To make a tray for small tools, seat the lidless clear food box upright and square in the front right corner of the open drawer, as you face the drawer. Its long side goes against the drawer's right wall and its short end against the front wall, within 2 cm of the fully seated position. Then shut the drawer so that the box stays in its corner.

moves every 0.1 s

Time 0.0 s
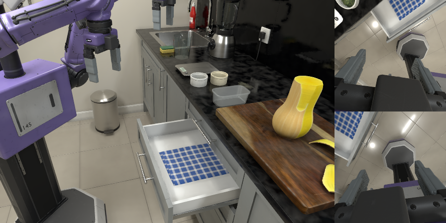C532 R452578429500600500453500412094e382552393 L496560512500600500453500412094e423544496

L500500500500500500497
L504504499500498499500
L511511499499496499494
L522521497498492497500
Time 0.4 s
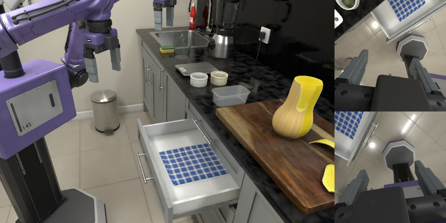C532 R452578429500600500452500412094e382552393 L497561511501600500455500411085e424544495

L534532496497488496493
L543540495497485495500
R500500500 L549546495496482494493
L552548495496481493500e529520487
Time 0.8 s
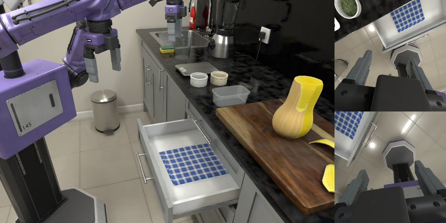C532 R453578429500600500453500412094e382552393 L510573510506600497469498405071e430547493

L553549495496481493493e531522488
L553549495496481493500e531524490
L554549494496481493493e531525493
L554550494496481492500e531527495
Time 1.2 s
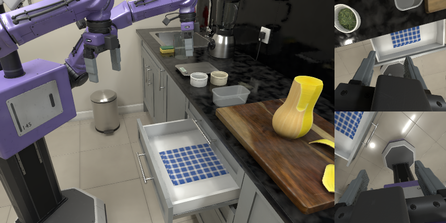C532 R452578429500600500453500412094e382552393 L526588508513599494489496401057e439554490

L554550495496480492493e531529497
L554550495496480492500e531531500
L553549495496480493493e532533503
L553548495496481493500e531535506
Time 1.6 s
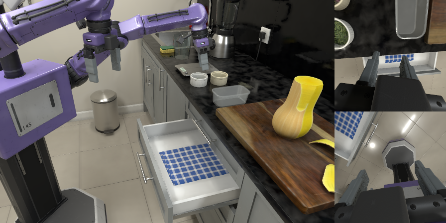C532 R452578429500600500453500412094e382552393 L543603507522597494509492401043e449564490

L551547495496482493497e531537508
L546543495496483493500
L538536496496486494500
L526525497497490496500
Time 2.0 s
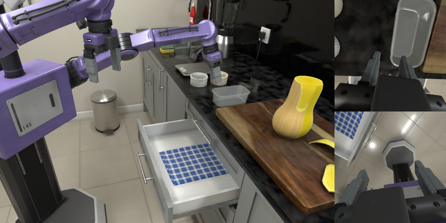C532 R453578429500600500453500412094e382552393 L556617506528596495525487404040e458574493

L515513498
hold
hold
hold
hold
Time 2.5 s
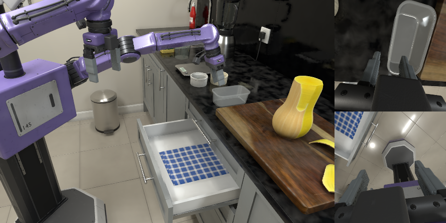C532 R452578429500600500453500412094e382552393 L559619505530595495528486405040e460578494

L501501500500500499496
L503507500
L506515499500500499495
L510525499
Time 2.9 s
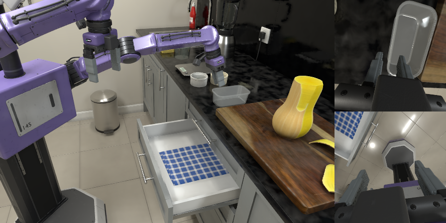C532 R452578429500600500453500412094e382552393 L560621505531595495528486405031e461578494

L513531499500500500497
L513530499
L511525499500500500492
L507516499
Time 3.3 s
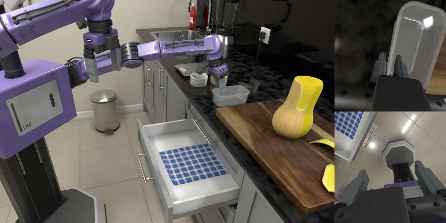C532 R453578429500600500453500412094e382552393 L564630505530595495528486405020e464584496

L504509500
hold
L501502500
hold
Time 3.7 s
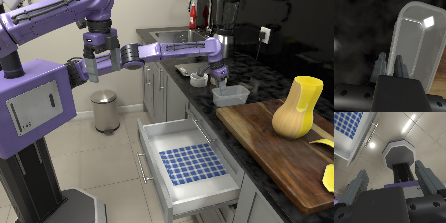C532 R452578429500600500453500412094e382552393 L565632505531595495528486405020e465586497

L500500500500500500488
hold
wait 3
L499500500500500500496
hold
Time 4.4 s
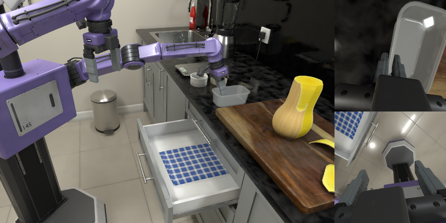C532 R452578429500600500453500412094e382552393 L565632505531595495528486405011e465586497

hold
hold
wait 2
Le499496505
Le499492509
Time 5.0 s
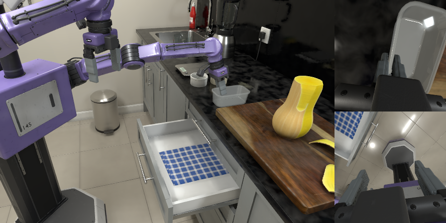C532 R452578429500600500453500412094e382552393 L564632505531595495528486405011e465586497

Le498489513
Le498489514
Le498491516
Le499492517
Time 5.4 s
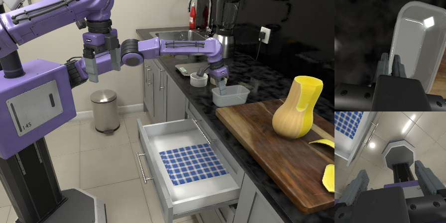C532 R452578429500600500453500412094e382552393 L564632505531595495528486405011e464583501

Le499494518
Le499495518
Le500497519
Le500499519
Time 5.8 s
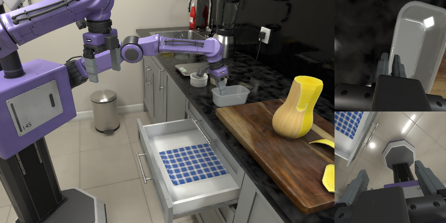C532 R452578429500600500453500412094e382552393 L564632505531595495528486405011e464581506

Le501500519
Le501502519
L499495500
L497485499
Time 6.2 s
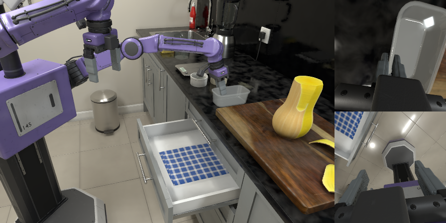C532 R452578429500600500453500412094e382552393 L564632505531595495528486405011e464581512

L492470496e493486507
L485455490e487474504
L476449480e480463502
L468455467
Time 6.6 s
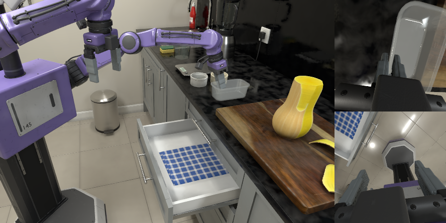C532 R453578429500600500453500412094e382552393 L561621503531595495528486405011e461575514

L462468455
L458485445
L456496440
L455504438
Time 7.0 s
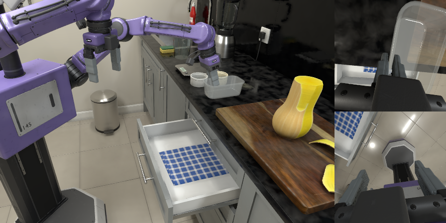C532 R452578429500600500453500412094e382552393 L549614488531595495528486405011e451561511

L456506437
L456507437
L456508437
L456509436e477486474
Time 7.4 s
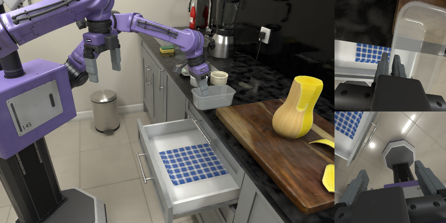C532 R452578429500600500453500412094e382552393 L536616468531595495528486405011e442553503

L457513437
L459521439
L463531443
L469544448
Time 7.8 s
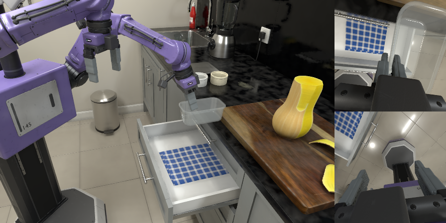C532 R452578429500600500453500412094e382552393 L523621449531595496528486405011e436551494

L476555457
L483564466
L490570476
L496574484
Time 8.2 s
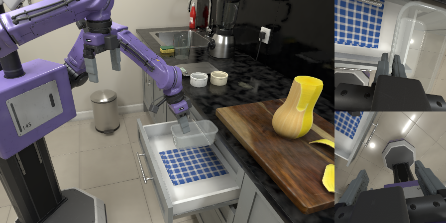C532 R452578429500600500453500412094e382552393 L517639437530595496528487405011e437555484

L500575488e521529479
L501576491e524533481
L502576492e524537481
L502577492e522541479
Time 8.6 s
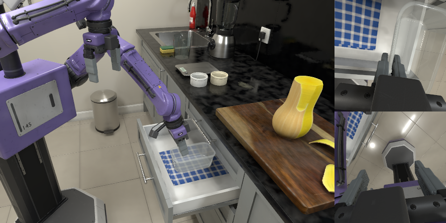C532 R452578429500600500453500412094e382552393 L517663434530595496528487405011e443564477

L503574493e520543479
L502571494e518544480
L502565496
L501558498
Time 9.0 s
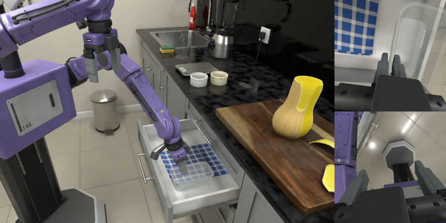C532 R453578429500600500453500412094e382552393 L518685431530595495528487405011e449578471

L501549499
L501538500
L500527500
hold
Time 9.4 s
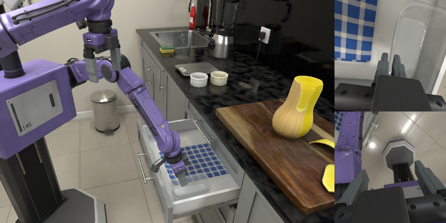C532 R453578429500600500453500412094e382552393 L518699431530595495528486405011e452588468

L500506500
hold
L500500500
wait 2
L499500499
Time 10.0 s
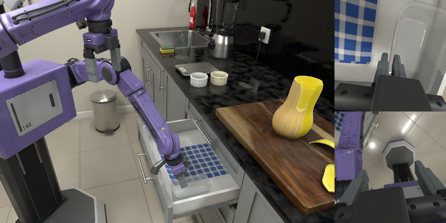C532 R452578429500600500453500412094e382552393 L518701431530595495528486405011e452589467

L498501498
L497503496
L497504495
L497505494
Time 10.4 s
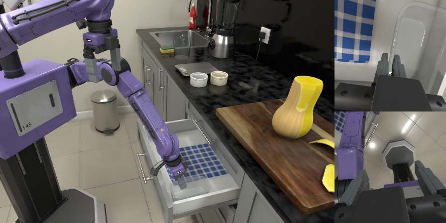C532 R452578429500600500453500412094e382552393 L517702430530595495528486405011e452590466

L497505494
L496505494
L496504494
L496503495
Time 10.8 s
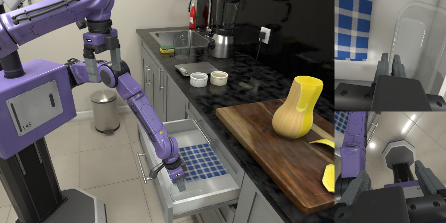C532 R452578429500600500453500412094e382552393 L516703428530595495528486405011e451591465

L497502495
L497502496
L498502496
L498501497
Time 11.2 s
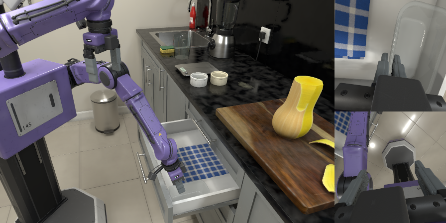C532 R452578429500600500453500412094e382552393 L515704427531595495528486405011e451592464

L499501498
hold
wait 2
L499501499500500500521
hold
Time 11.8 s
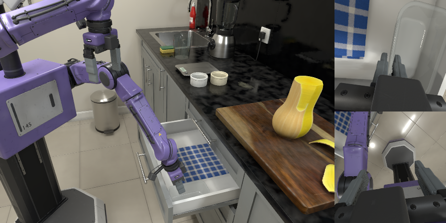C532 R452578429500600500453500412094e382552393 L515704427531595495528486405028e451592464

hold
hold
L498495500
L495485501
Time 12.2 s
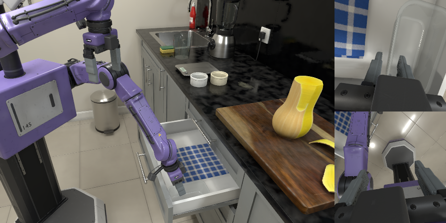C532 R452578429500600500452500412094e382552393 L515704426531595495528486405032e451592464

L492470501501502499500
L490453502505506498500
L490451502507508498500e486462506
L493463502e495472512
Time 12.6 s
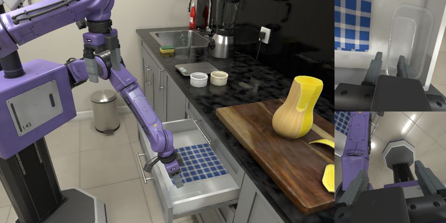C532 R452578429500600500453500412094e382552393 L512691427532595498523490403032e447582464

Le507486517
Le514496520
Le517500521
L498490502504504500500e512496520
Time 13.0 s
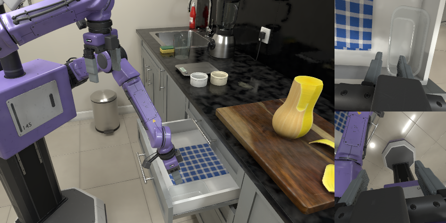C532 R453578429500600500453500412094e382552393 L512688427532595499521492403032e449579470

L493472504510512498500e500483515
L483459509517520496500
L469458515521526495500
L455469521523528495500
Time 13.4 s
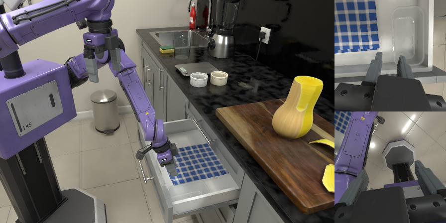C532 R453578429500600500453500412094e382553393 L506678430536593507501507400032e447572473

L444483527525530495500e456463490
L438495531526530495500e459470491
L435504532527531495500e466478493
L434511533527531495500e476487494
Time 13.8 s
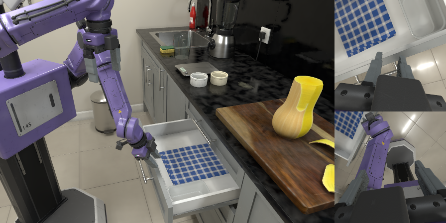C532 R452578429500600500453500412094e382552393 L488675439546587518471534410032e434561470

L435517531527532495500e485495493
L437522530526532495500e494504490
L440526528526532495500e502514486
L449530527524530495500e511524483
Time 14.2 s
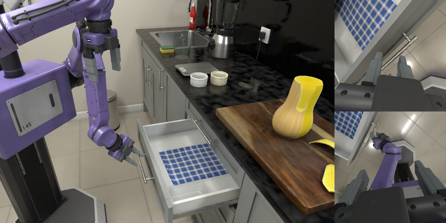C532 R452578429500600500453500412094e382552393 L468682448558578524448558437032e431561468

L464535525522527495500e519535480
L485538522520525495500e527543482
L507540518520524496500e535549489
L522539515517521497497e540550499
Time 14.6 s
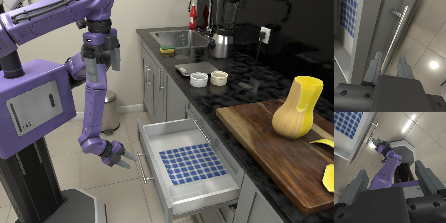C532 R452578429500600500453500412094e382552393 L464693454568570523438571468032e438572462

L529535513512515498500e541545509
L528529511506508498497e535536513
L524522509e525526512
L517516506
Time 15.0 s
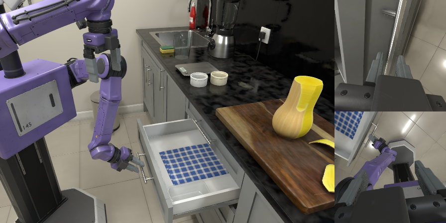C532 R453578429500600500453500412094e382552393 L472702458571567522436575480028e449585465

L511509503
hold
hold
hold
hold
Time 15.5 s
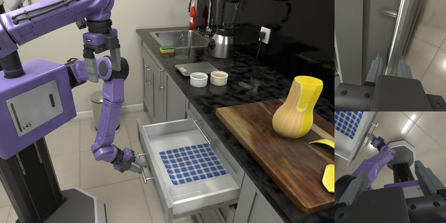C532 R452578429500600500453500412094e382552393 L474704458571567522437575480028e451587466

L507500502500500500472
L516500505
L530500509
L544500513500500500500
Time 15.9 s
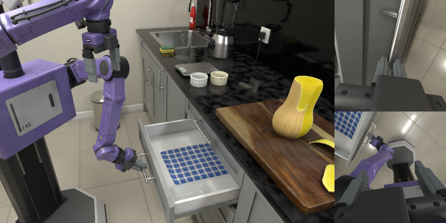C532 R452578428501600500453500412094e382552393 L477704459571567522436575481012e452587468

L556500517e519499528
L562500518e520500531
L565500519e519502531
L566500520e517504530
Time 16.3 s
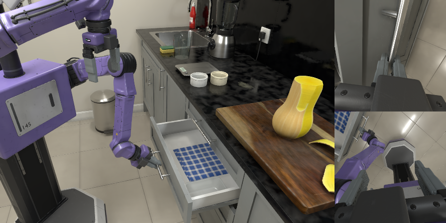C532 R452578429501600500453500412094e382552393 L494704464571567521436574481012e458587477

L566500520
L566500520
L565500520
L564501519
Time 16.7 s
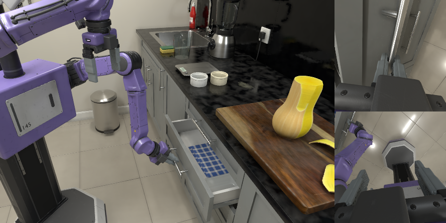C532 R452578429501600500453500412094e382552393 L514704470571567521436574481012e462589485

L561501518
L557500517
L547501514
L536501511
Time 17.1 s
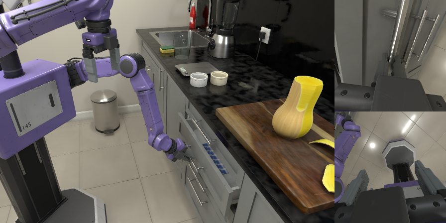C532 R452578429501600500453500412094e382552393 L532704476571567522436574481012e465593489

L525501507
L518501505
L514501504
L510501503
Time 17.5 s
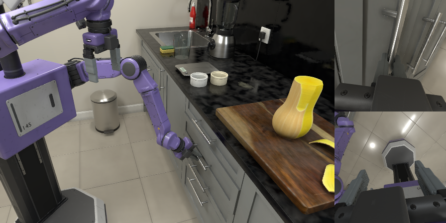C532 R453578429500600500453500412094e382552393 L541704478572566522436575481012e466595491

Le502503504
hold
hold
hold
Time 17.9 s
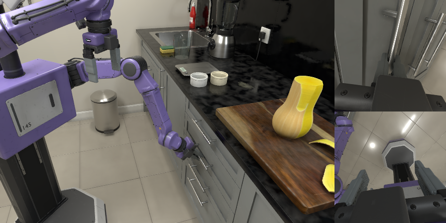C532 R452578429500600500453500412094e382552393 L541704478572566522436575481012e466596492

hold
hold
L500501500499500500522
hold
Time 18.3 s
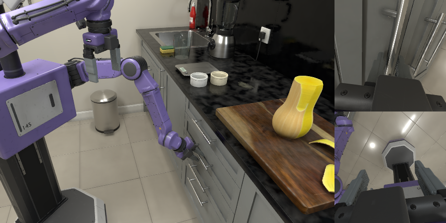C532 R452578429500600500453500412094e382552393 L541704478571567522436575481034e466596492

L500500500
L500499499500500500500
L495495498500500500505
L488489496
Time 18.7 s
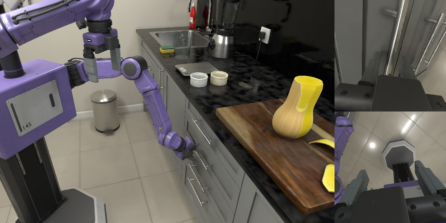C532 R452578429500600500453500412094e382552393 L541704478571567521436575480039e466596492

L477480493500500500510
L464471489
L454467486500499500508
L448468485
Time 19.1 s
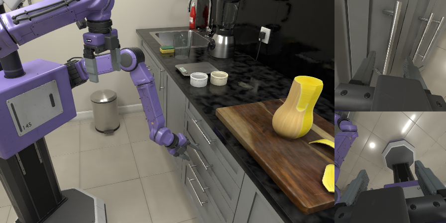C532 R452578429500600500453500412094e382552393 L530695475571567521436575480057e463586491

L452474486501499500503
L462481489
L475488493
hold
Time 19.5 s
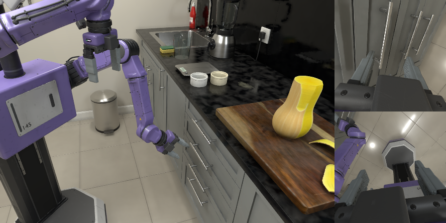C532 R452578429500600500453500412094e382552393 L519689471571566522437575480060e459577489

hold
L498499499
hold
hold
